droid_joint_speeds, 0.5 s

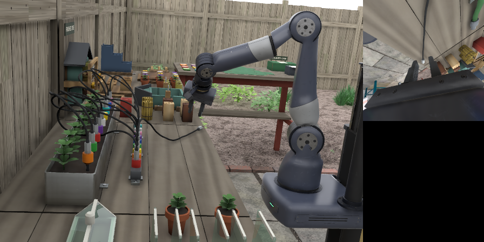R joints 15 14 98 -35 62 -70, 411 -213 113, 3 -53 -85, 93 -29 21, 29. Torso joints 388. Base. Camera 626 1259 472, -11 -96 -26, -99 9 7

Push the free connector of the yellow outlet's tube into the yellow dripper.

[0.25, 0.17, 0.27, -0.70, -0.36, -0.19, 0.73, 0.000, 0.000, 0.000, 0.000]
